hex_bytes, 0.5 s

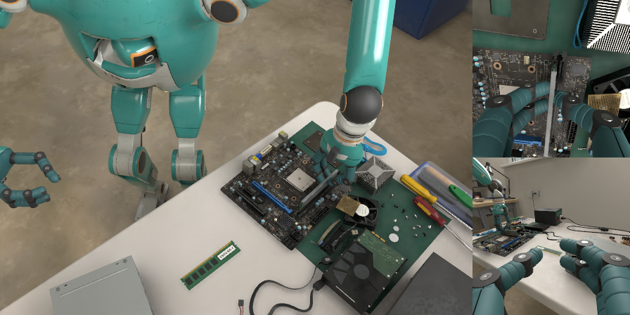R -343 654 437, 95 8 -31, -31 -1 -95, 20, tips 0 -19 145, 12 18 146, -12 18 147. L 207 793 551, -8 100 0, 73 6 -68, 0, tips 0 9 145, 12 -7 146, -12 -8 146. Camera 835, 0 79 61, 100 0 0

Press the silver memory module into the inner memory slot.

800800800800800800D7180080080080080080080080080082F7FC8117FE8277FEFFF800800800800800800800800800
